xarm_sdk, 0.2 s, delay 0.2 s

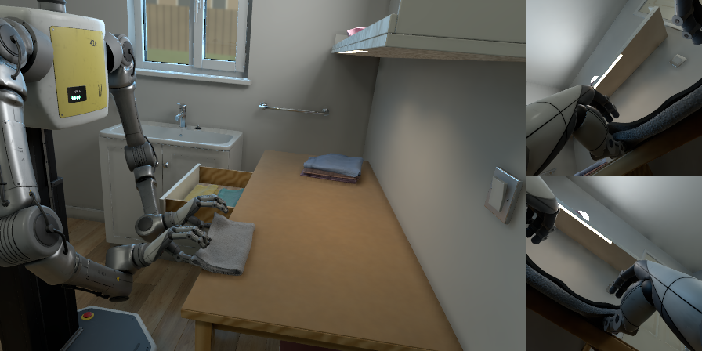R 492 -94 842, 97 4 -23, 23 1 97, 45, tips 13 19 134, 25 79 135, 7 80 135, -11 80 132. L 491 111 841, 92 27 -27, -26 -8 -96, 45, tips 13 -19 134, 25 -80 135, 6 -80 135, -12 -81 131. Base. Camera 735 -912 1363, -11 94 -33, 99 14 8
right.set_servo_cartesian([491.8, -93.9, 842.2, 103.4, 0.1, 92.7])
right.set_gripper_position(365)
right.move_thumb(13.4, 18.9, 134.1)
right.move_index(24.7, 79.4, 135.5)
right.move_middle(6.9, 79.8, 135.1)
right.move_ring(-11.4, 80.3, 131.7)
left.set_servo_cartesian([490.6, 110.7, 841.4, -105.9, -0.2, -73.5])
left.set_gripper_position(368)
left.move_thumb(13.4, -18.8, 134.0)
left.move_index(24.7, -79.9, 135.4)
left.move_middle(6.2, -79.9, 135.3)
left.move_ring(-11.7, -80.8, 131.4)
base.move(0.0, 0.0, 0.0)

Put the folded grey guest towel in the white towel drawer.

right.set_servo_cartesian([492.6, -93.9, 838.5, 103.5, 0.1, 92.7])
right.set_gripper_position(252)
right.move_thumb(14.8, 25.3, 134.1)
right.move_index(24.7, 71.2, 135.5)
right.move_middle(6.9, 71.5, 135.1)
right.move_ring(-11.4, 70.2, 131.7)
left.set_servo_cartesian([491.0, 110.8, 838.1, -105.9, -0.2, -73.5])
left.set_gripper_position(255)
left.move_thumb(14.8, -25.1, 133.9)
left.move_index(24.7, -71.7, 135.5)
left.move_middle(6.1, -71.6, 135.3)
left.move_ring(-11.6, -72.5, 131.4)
base.move(0.1, 0.1, 0.0)
